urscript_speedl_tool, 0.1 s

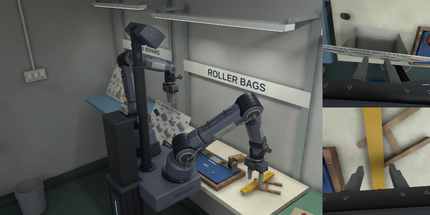R 430 981 1326, 0 100 0, 61 0 -80, 53. L 23 733 1853, 0 100 0, 57 0 -82, 32. Base. Camera 1030, -2 38 92, 100 6 0

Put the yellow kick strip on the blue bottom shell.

speedl(in_tool([0.000, 0.006, 0.055, -0.09, -0.01, 0.01]), a=5) # right
rq_move(132) # right
speedl(in_tool([0.000, 0.000, 0.000, 0.00, 0.00, 0.00]), a=5) # left
rq_move(181) # left
set_base([0.000, 0.000, 0.00])
